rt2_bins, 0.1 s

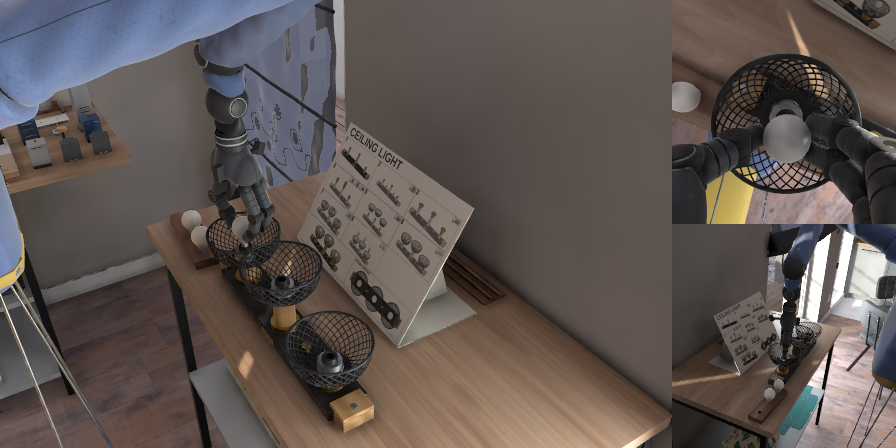R 561 -52 159, 0 0 -100, 37 -93 0, 36, tips 0 -29 176, 15 29 178, -15 28 178. Base. Camera 179 -1085 877, 42 72 -55, 86 -51 -2

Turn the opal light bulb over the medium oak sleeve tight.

0 128 128 128 128 128 91 220 128 128 128 128 128 128 128 128 128 128 128 128
